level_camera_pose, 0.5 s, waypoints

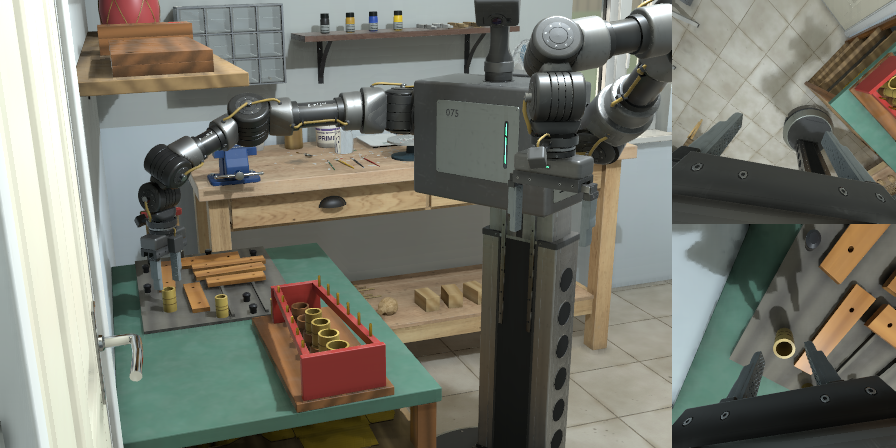R -418 655 1727, -1 100 0, 47 1 89, 56. L 323 376 1163, 0 100 0, -72 0 70, 110. Base. Camera 740, -1 29 96, 100 3 0
R396664682499600500547501589056 L581594541500600500428500570110 B500500500

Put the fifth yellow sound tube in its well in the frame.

R396672682
